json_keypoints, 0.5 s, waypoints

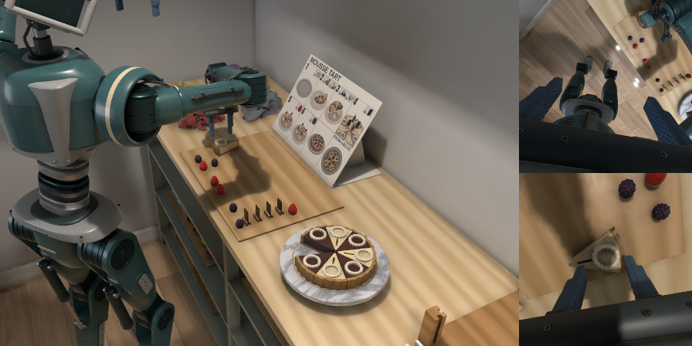R 520 -162 83, -1 0 -100, -71 70 0, 50. L 352 -18 520, 0 0 -100, 0 -100 0, 110. Base. Camera -751 -914 928, 74 36 -57, 43 -90 0
{"right": {"points": [520.8, -162.1, 203.2, 545.1, -186.9, 83.0, 494.8, -137.6, 83.4]}, "left": {"points": [351.6, -18.3, 639.8, 351.6, -83.3, 519.8, 351.6, 46.7, 519.8]}, "base": [0.0, 0.0, 0.000]}

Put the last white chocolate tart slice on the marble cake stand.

{"right": {"points": [521.5, -161.9, 171.5, 545.9, -186.3, 51.3, 494.7, -137.9, 51.8]}, "left": {"points": [351.8, -18.3, 639.8, 351.8, -83.3, 519.8, 351.7, 46.7, 519.8]}}
